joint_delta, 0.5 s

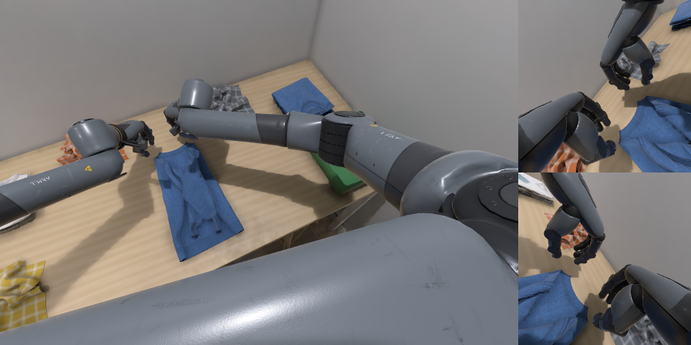R joints 51 16 -67 70 33 -47 33, 626 91 87, 1 -1 -100, 79 61 0, 26, tips 17 25 124, 25 68 124, 6 68 124, -15 69 121. L joints 45 64 -78 102 27 -38 67, 591 210 86, 0 0 -100, -98 21 0, 25, tips 17 -26 123, 25 -68 125, 6 -68 124, -14 -68 121. Torso joints 743. Base. Camera 112 -16 698, 44 -12 -89, -26 -96 0

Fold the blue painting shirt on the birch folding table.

R504509502520503487505501t500500500i500500500m500500500r499500500 L510513500516511494498501t500500500i500500499m500500500r500500500 T449 B500500500
